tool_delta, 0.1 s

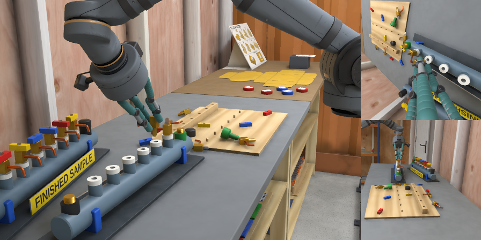R -73 248 908, 29 74 60, 61 34 -71, 21. Base. Camera 397, -1 27 96, 100 2 0

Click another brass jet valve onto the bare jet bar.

R498505501501503499479 B500500500
